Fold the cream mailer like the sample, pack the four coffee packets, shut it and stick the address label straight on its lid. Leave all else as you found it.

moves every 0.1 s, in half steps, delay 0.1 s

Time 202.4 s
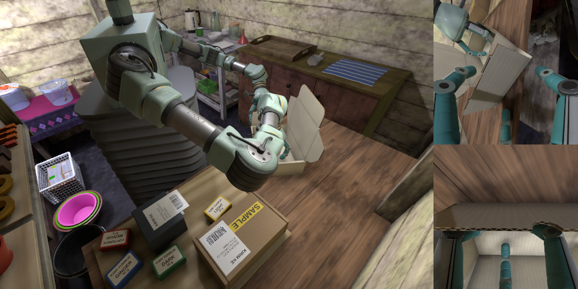C544 R545650386513599499545495589050t500465645i526515645m469517647e513585322 L547644439505553415412543521115t500566647i557467647m443467647e487601527

L501498460m498499500
L502490466
L502482470
L502474479
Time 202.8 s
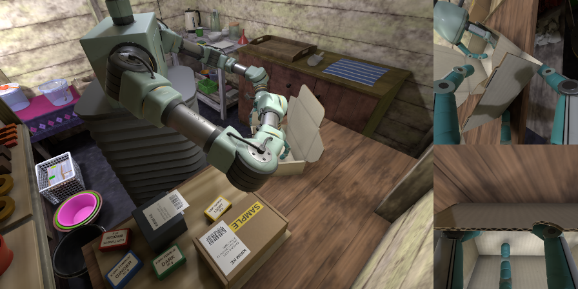C544 R545650386513599499545495589050t500465645i526515645m469517647e513585322 L547644434505553415412543521120t500568647i559466647m441466647e489601525

L500472485
L500470487
L500470485
L501468481t500500499
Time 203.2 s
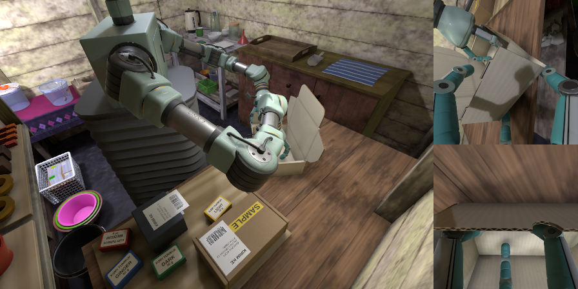C544 R545650386513599499545495589050t500465645i526515645m469517647e513585322 L548640431505553415412543521120t500568647i559466647m441466647e491599525

L501470475
L501470468
L501472462e525480484
L501474460e524482482
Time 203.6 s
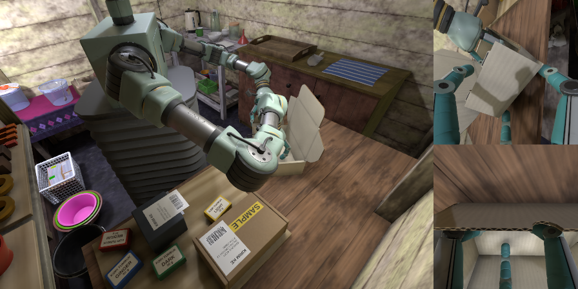C544 R545650386513599499545495589050t500465645i526515645m469517647e513585322 L548635427505553415412543521121t500569646i559466647m440467647e493596523

L501480462m501499500
L500486473t500498501
hold
Lm501499500
